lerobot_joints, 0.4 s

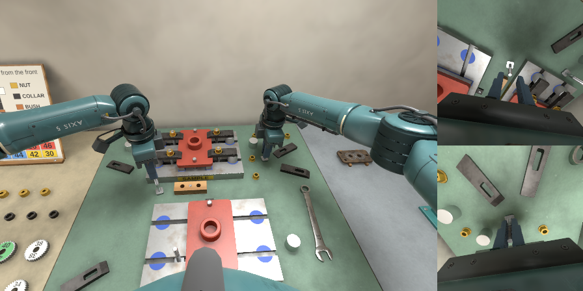R joints 76 20 -93 48 -95 76 -63, 605 -189 896, 1 0 -100, -100 -3 -1, 9. L joints 79 35 -88 92 -99 85 -16, 490 153 964, 0 0 -100, 96 29 0, 28. Torso joints 473. Base. Camera 112 -4 1405, 72 -4 -69, -5 -100 0
{"right_j1.pos": 76.4, "right_j2.pos": 19.5, "right_j3.pos": -92.5, "right_j4.pos": 47.8, "right_j5.pos": -95.0, "right_j6.pos": 76.0, "right_j7.pos": -62.7, "right_grip.pos": 8, "left_j1.pos": 79.1, "left_j2.pos": 35.3, "left_j3.pos": -88.5, "left_j4.pos": 91.8, "left_j5.pos": -99.0, "left_j6.pos": 85.4, "left_j7.pos": -16.5, "left_grip.pos": 25, "t1.pos": 473.0, "forward.pos": 0.0, "left.pos": 0.0, "turn_left.pos": 0.0}

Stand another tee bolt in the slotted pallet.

{"right_j1.pos": 79.6, "right_j2.pos": 23.2, "right_j3.pos": -92.1, "right_j4.pos": 55.6, "right_j5.pos": -94.6, "right_j6.pos": 79.2, "right_j7.pos": -58.6, "right_grip.pos": 0, "left_j1.pos": 79.1, "left_j2.pos": 35.4, "left_j3.pos": -88.5, "left_j4.pos": 92.0, "left_j5.pos": -99.1, "left_j6.pos": 85.4, "left_j7.pos": -16.3, "left_grip.pos": 25, "t1.pos": 473.0, "forward.pos": 0.0, "left.pos": 0.0, "turn_left.pos": 0.0}
